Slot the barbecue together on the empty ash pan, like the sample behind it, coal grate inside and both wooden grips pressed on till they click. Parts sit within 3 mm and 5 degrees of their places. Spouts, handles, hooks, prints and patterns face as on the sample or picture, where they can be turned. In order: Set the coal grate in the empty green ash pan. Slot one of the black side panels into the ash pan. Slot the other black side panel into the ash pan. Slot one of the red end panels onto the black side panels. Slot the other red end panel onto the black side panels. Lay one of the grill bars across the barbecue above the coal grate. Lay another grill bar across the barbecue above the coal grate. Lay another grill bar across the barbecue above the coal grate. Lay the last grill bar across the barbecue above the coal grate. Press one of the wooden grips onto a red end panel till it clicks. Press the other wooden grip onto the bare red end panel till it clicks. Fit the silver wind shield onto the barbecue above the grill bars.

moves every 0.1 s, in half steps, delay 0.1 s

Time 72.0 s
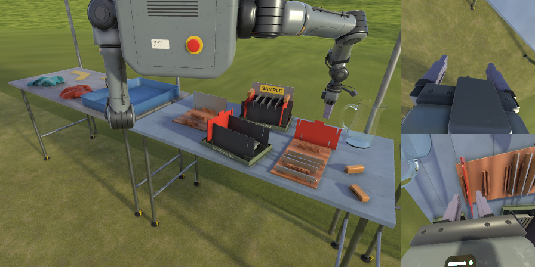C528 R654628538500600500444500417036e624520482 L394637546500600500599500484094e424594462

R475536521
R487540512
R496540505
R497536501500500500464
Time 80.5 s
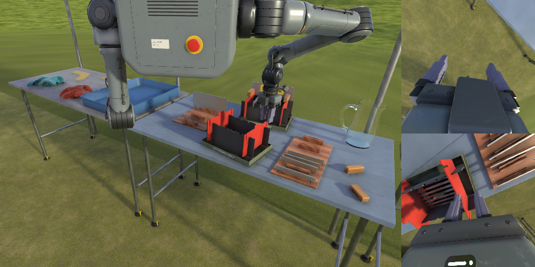C528 R579622513500600500557500418030e628516473 L394637546500600500599500484094e424593462

R575494477500536500500
R575498477500536500500
R573500476500538500500
R574504474498538499500
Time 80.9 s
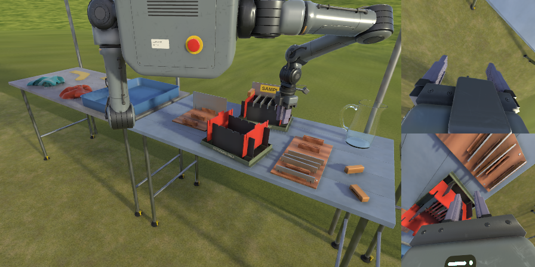C528 R595621508500600500531500405030e631514456 L393637546500600500599500484094e424593462

R571510475498538499500
R568518479500536500500
R561528480500536500500
R554536482500538500500
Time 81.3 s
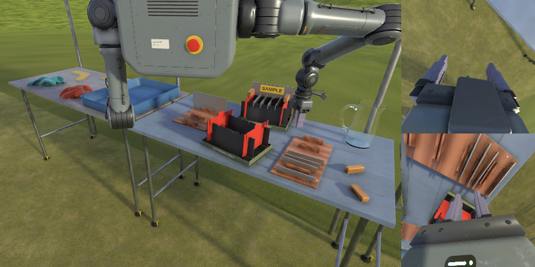C528 R610625503499600499503499400030e631514447 L394637546500600500599500484094e424593462

R546544485501538498500
R544552486501538498500
R538560489500536500500
R537568488500536500500
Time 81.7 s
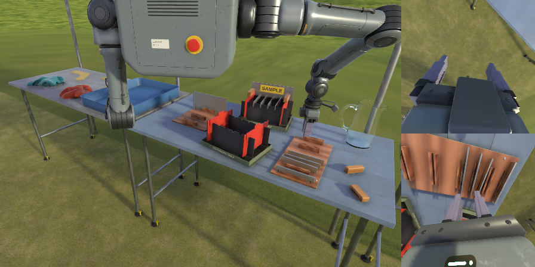C528 R620637500500600499475499403030e631516448 L394637546500600500599500484094e424593462

R532570489500536500500
R530566490500536500500
R526556493501530498500
R519540494503522499500
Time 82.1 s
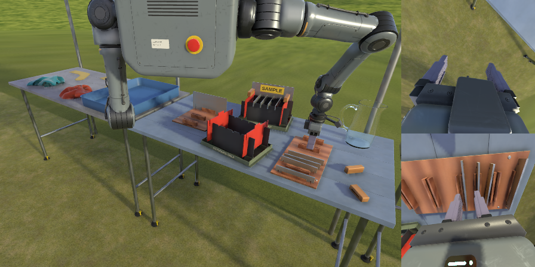C528 R627651498500600499451499413030e630521455 L393637546500600500599500484094e424593461

R513524494502512501500
R505508498500504500500
hold
hold
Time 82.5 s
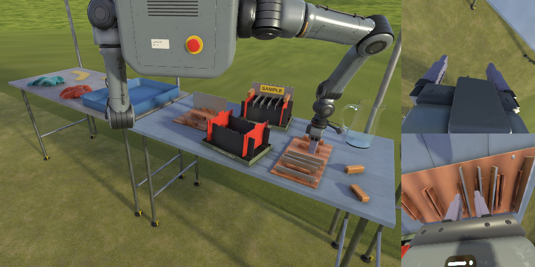C528 R628654498500600500446500416030e630522456 L393637546500600500599500484094e424593462

hold
R495510509
R489522517
R487534518
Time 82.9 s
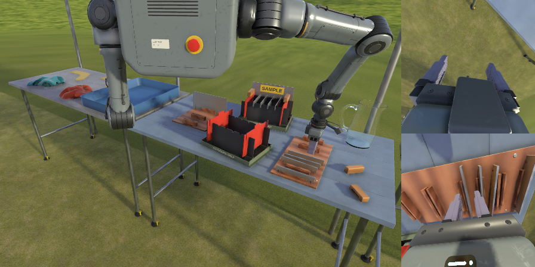C528 R627657500500600500446500416030e629524459 L393637546500600500599500484094e424593462

R489542513499500497470
R493540506
R499530504
R502516501
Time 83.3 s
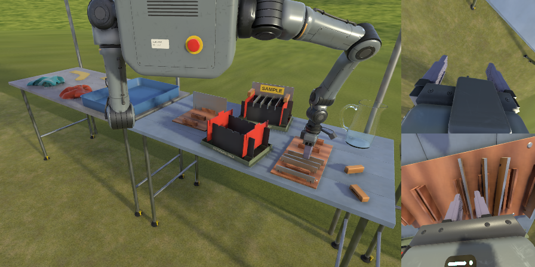C528 R626665502501600500446500416020e627529466 L393637546500600500599500484094e424593461

hold
hold
hold
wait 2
R500482500
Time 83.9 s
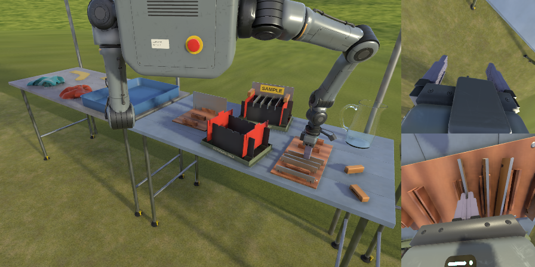C528 R626665501501600500446500416004e627530466 L393637546500600500599500484094e424593462

R497462501
R486442508500492500500
R473430515499480502500
R459420523499472502500
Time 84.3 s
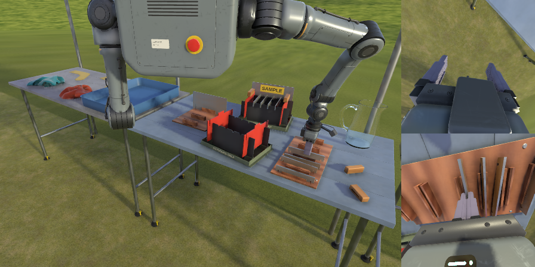C528 R623656503501600500450500414004e629523460 L394637546500600500599500484094e424593462

R450416526500468500500
R447414527500466500500
R446416529500466500500
R441422531499466502500e501482509
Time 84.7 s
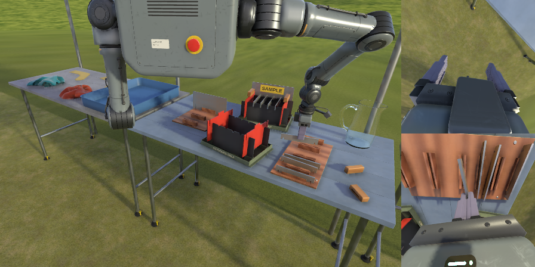C528 R611635509501600500475500403004e631517456 L393637546500600500599500484094e424593462

R433430535499464502500e498484527
R426446538500464500500e496490544
R421462541500464500500
R415478543500464500500
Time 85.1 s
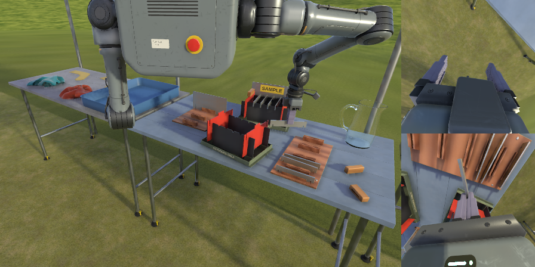C528 R598623516501600500499500400004e630515464 L394637546500600500599500484094e424594462

R411488548500466500500
R407494548499466502500
R407498548499466502500e460506600
R409500549500466500500e454504600
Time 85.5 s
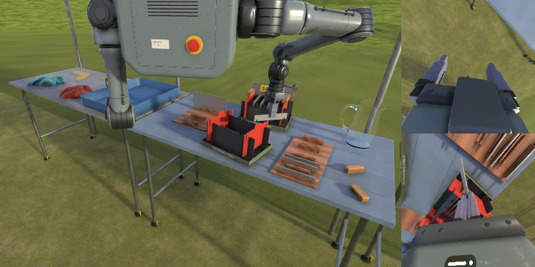C528 R578621526500600500526500403004e623517484 L393637546500600500599500484094e424593461

R409502549500464500500e450506594
R413506544500466500500
R415508543500468500500
R415516545500468500500
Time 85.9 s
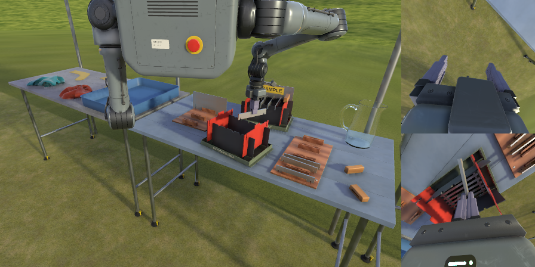C528 R558622536501600500550500413004e611519504 L393637546500600500599500484094e424594461

R412522546502468501500
R413524544502470501500
R422524541500472500500e425516557
R446524529499480502500e445508539
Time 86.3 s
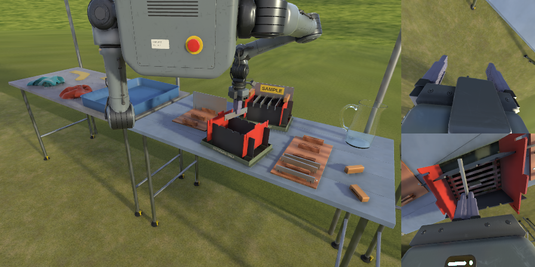C528 R539627545501600500569500428004e595523518 L393637546500600500599500484094e424594461

R474520514499490502500e472510517
R495512502
hold
hold
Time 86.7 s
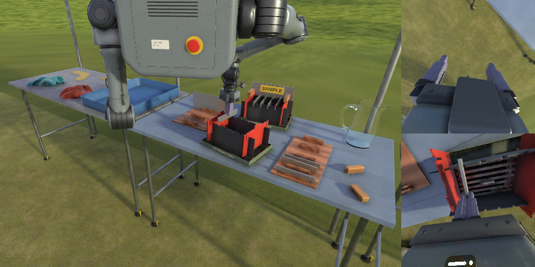C528 R534631548500600500574500433004e591525520 L394637546500600500599500484094e424594462

R500498500
R500500500
R497506501501498498500
R497514501
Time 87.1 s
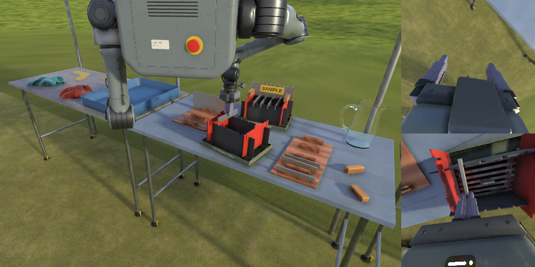C528 R534631548500600500574500433004e591525521 L394637546500600500599500484094e424594462

R498518499
R500516500
R500514500
R500514500502500501500
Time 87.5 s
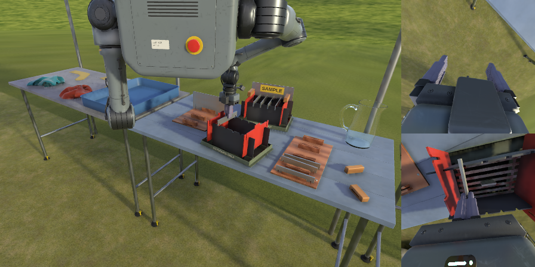C528 R533635548501600500575500433004e589527521 L393637546500600500599500484094e424594462

R500514500
R502514501
R500512500
R500512500
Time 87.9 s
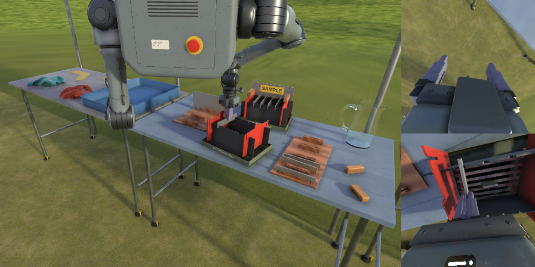C528 R533638548501600501575500433004e589529520 L393637546500600500599500484094e424594462

R500508500
hold
hold
R500500500
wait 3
R500500500500500500512
hold
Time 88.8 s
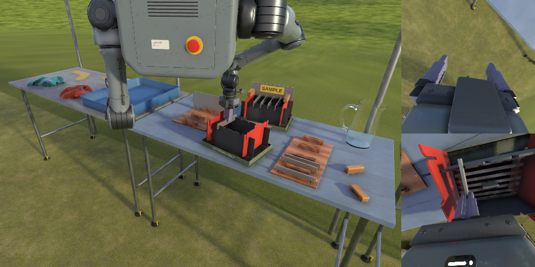C528 R533639548500600501575500433004e589530520 L393637546500600500599500484094e424594462

hold
hold
hold
R500488500
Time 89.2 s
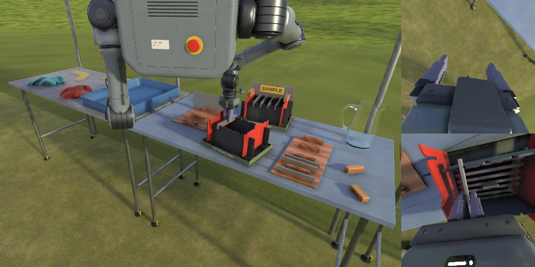C528 R533639548500600501575500433016e589530520 L393637546500600500599500484094e424594462

R500472500500500500510
R517462489500508500500
R540462474498516499500
R560466459500524500500
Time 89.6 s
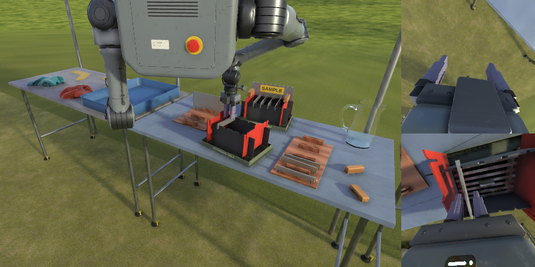C528 R537632546501600501570500429026e595526518 L393637546500600500599500484094e424594462

R574470451500532500500
R581476445500532500500
R582480446500530500500e570480428
R577488448500532500500e561480429
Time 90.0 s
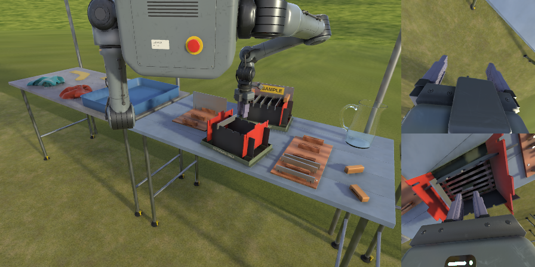C528 R554626534501600501552501415026e611522503 L394637546500600500599500484094e424594462

R571492452500534500500
R574496451498534499500
R580500447498534499500
R583500444500534500500
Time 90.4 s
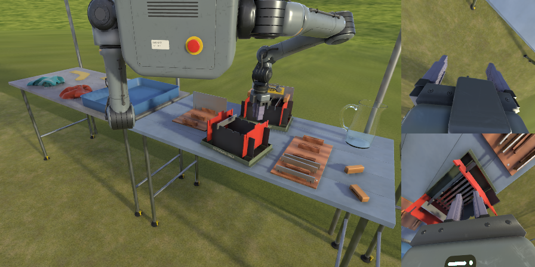C528 R571625524501600501528500404026e623519486 L393637546500600500599500484094e424594462

R584500442500534500500
R583504444500534500500
R580508447499534502500
R575514449500534500500
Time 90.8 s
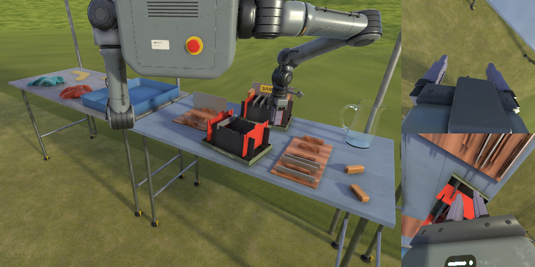C528 R589626511500600500502500400026e630517463 L393637546500600500599500484094e424594462

R571524454500534500500
R568538455500534500500
R568550455500534500500
R566562456500534500500
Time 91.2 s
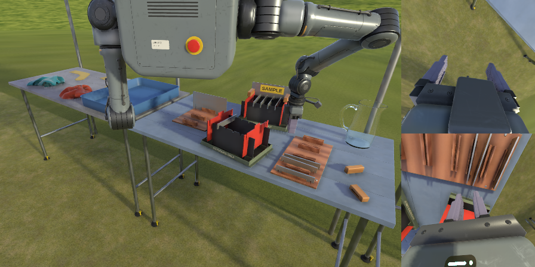C528 R605634501500600500476500403026e631517450 L394637546500600500599500484094e424594462

R562570461500534500500
R554570465502534501500
R551566468503532499500
R540552472501524498500
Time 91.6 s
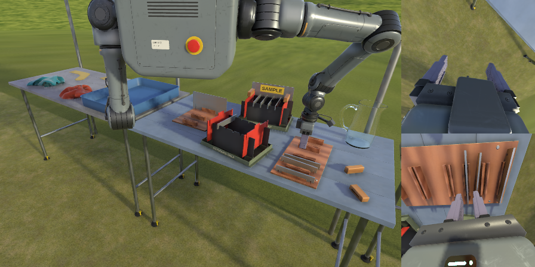C528 R617649493500600501452501412026e631519450 L393637546500600500599500484094e424594462

R529536481500516500500
R514518490500508500500
hold
hold
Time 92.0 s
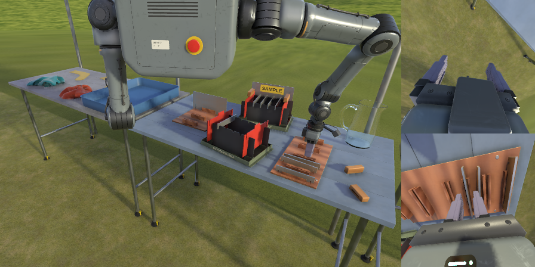C528 R621654491501600500446501416026e630521451 L393637546500600500599500484094e424594462

R493510508500502500500
R486522514
R484536515e495520543
R487542512498500499500
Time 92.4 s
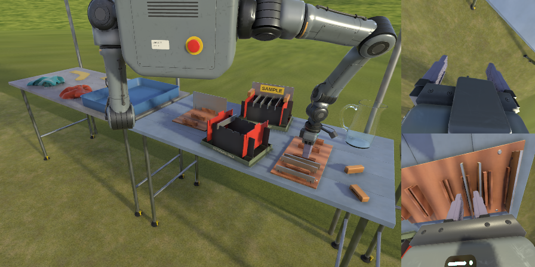C528 R619660493501600500445500416026e630524456 L393637546500600500599500484094e424594462

R495538509
R497532501
R501516498
R500504500
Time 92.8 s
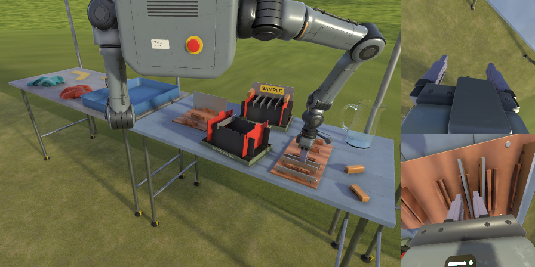C528 R618665494501600499445500417026e628528462 L393637546500600500599500484094e424594462

hold
R500500500500500500474
hold
hold
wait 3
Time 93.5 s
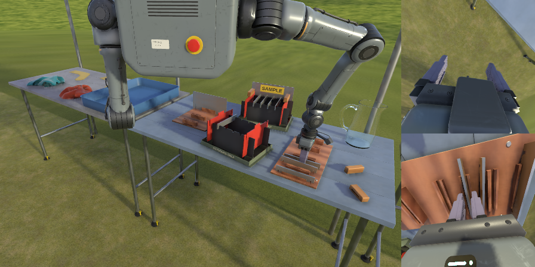C528 R618665494501600500445500417004e628528462 L393637546500600500599500484094e424594462

hold
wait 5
R503500499
hold
hold
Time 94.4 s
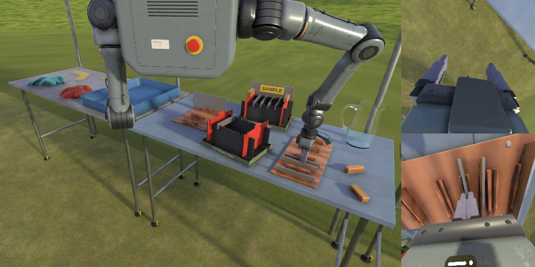C528 R618665494501600500445500417004e628528462 L393637546500600500599500484094e424594462

hold
hold
R500484500
R497466501
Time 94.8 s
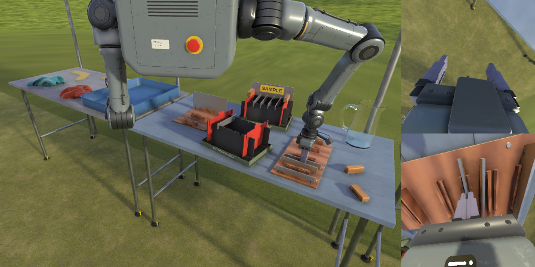C528 R618664493501600499445500416004e629527461 L393637546500600500599500484094e424594462

R491446507500492500500
R478434513500482500500
R469424520500474500500
R460418526499468502500
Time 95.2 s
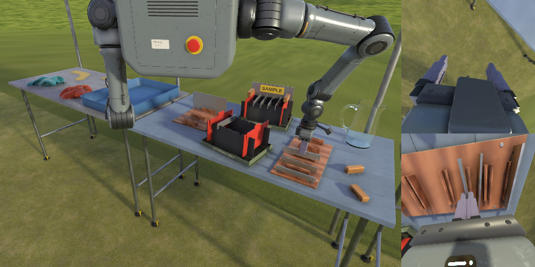C528 R614650496501600500455500410004e630521454 L393637546500600500599500484094e424594462

R458418527499466502500
R458418527500464500500
R455424528500464500500
R452432531500464500500
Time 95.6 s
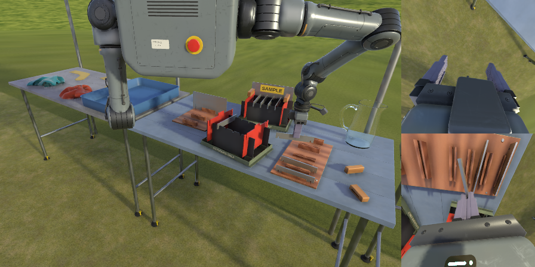C528 R605632502501600500481500402004e631516450 L394637546500600500599500484094e424594462

R446444535499466502500
R438456539499466502500
R433468543500464500500e493500570
R427480547500464500500
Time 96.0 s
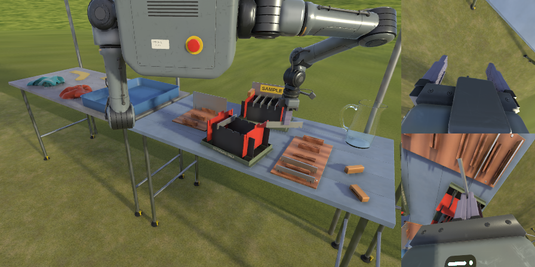C528 R591622510500600500508500400004e630516460 L394637546500600500599500484094e424594462

R423490550500466500500
R419498551499466502500
R418500553499466502500
R421500551500464500500
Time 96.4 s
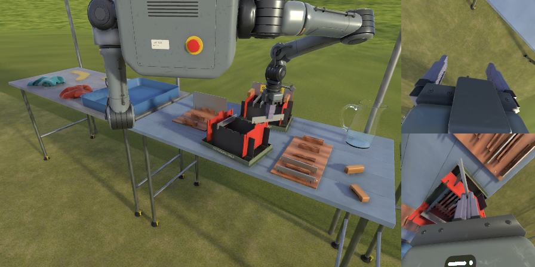C528 R572621523500600500537500407004e625518480 L393637546500600500599500484094e424594461

R424504548500466500500e457506591
R427508545500468500500e453506585
R424514548502466501500e446510582
R422522550500466500500
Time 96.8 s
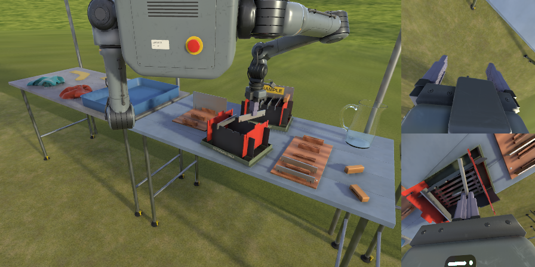C528 R557623532500600500557500418004e614520500 L394637546500600500599500484094e424594461

R422526548500468500500
R431526542502472501500
R455524528502480501500
R480520514500490500500
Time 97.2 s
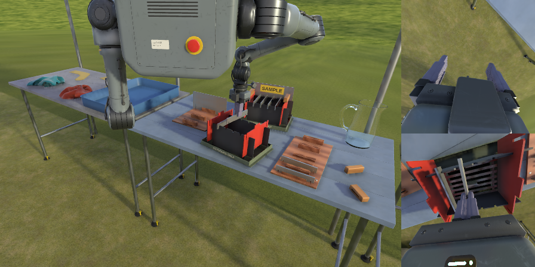C528 R543629540500600500573500432004e601525513 L393637546500600500599500484094e424594462

R496512505
hold
hold
hold
R498508499500498500500
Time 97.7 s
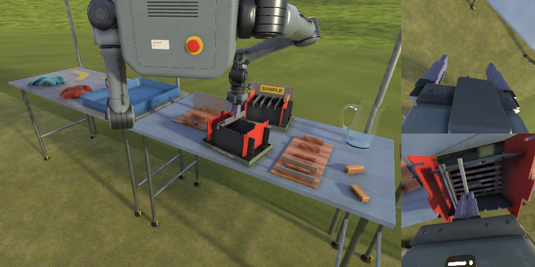C528 R542630541500600500574500433004e600526513 L393637546500600500599500484094e424594462

R496516499
R496518499
R498514499
R501514498
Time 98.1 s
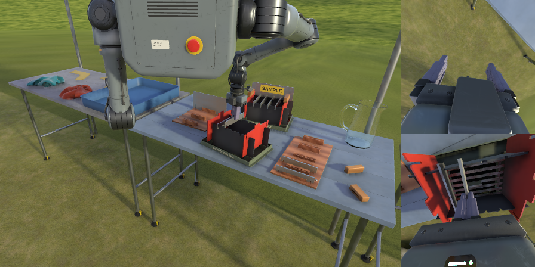C528 R541634541500600500575500433004e599528514 L393637546500600500599500484094e424594462

R500514500
R500514500
R499514502
R500514500
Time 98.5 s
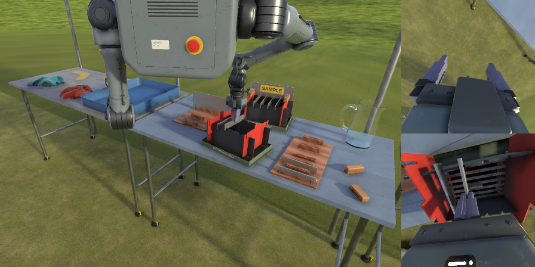C528 R541637541500600500575500433004e598530514 L393637546500600500599500484094e424594462

R500512500
hold
hold
hold
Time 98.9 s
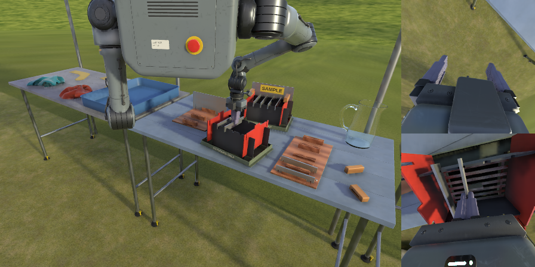C528 R541639541500600500575500433004e598531514 L393637546500600500599500484094e424594462

R500502500499500502512
hold
hold
hold
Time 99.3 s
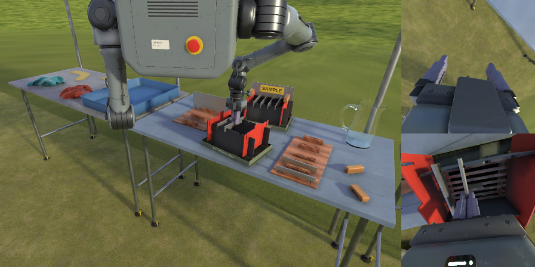C528 R541639541500600500575500433016e598531513 L393637546500600500599500484094e424594462

R500496500
R500482500
R502466501500500500514
R515454499500506500500
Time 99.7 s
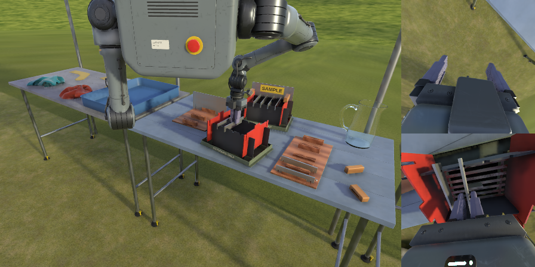C528 R542635541500600500574500433029e599529513 L393637546500600500599500484094e424594462

R532452495500512500500
R559470490498524499500e542472467
R581490490498532499500
R592500488500536500500
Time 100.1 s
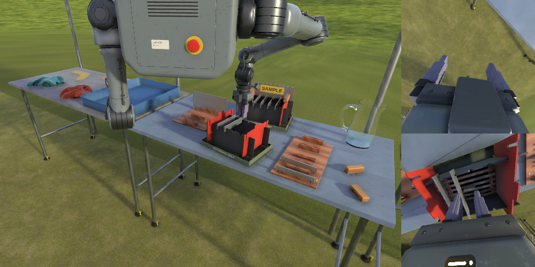C528 R554629539500600500562500422030e608523506 L393637546500600500599500484094e424594462

R593502486500536500500
R592502488500536500500
R592500490500536500500
R589500484500538500500
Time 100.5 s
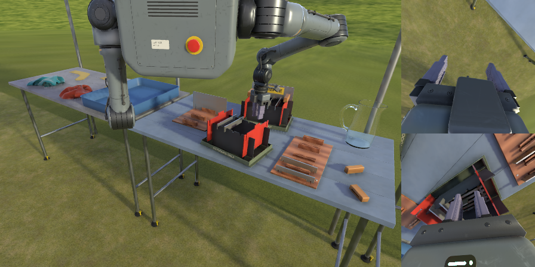C528 R574629537500600500539500408030e619522492 L393637546500600500599500484094e424594462

R586500481500536500500e529488445
R579500472500536500500e527484444
R572500463500536500500
R564502449500536500500
